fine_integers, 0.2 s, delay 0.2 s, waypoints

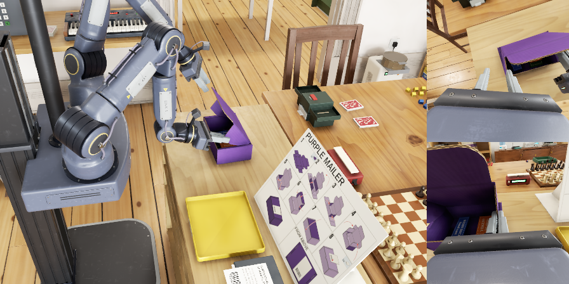R 507 -20 866, 94 4 -33, 5 -100 1, 2. L 478 191 964, 53 -3 -85, -31 -94 -16, 37. Base. Camera 190 -1141 1764, 19 76 -62, 98 -21 3
50722,-1981,86592,-25418,-673,-18099,189,47816,19116,96415,-29039,5282,-8428,3701,0,0,0

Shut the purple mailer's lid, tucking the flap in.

50780,-2002,86572,-25391,-654,-18122,0,48594,19003,99356,-26900,12857,-4322,4837,-10,-3,7
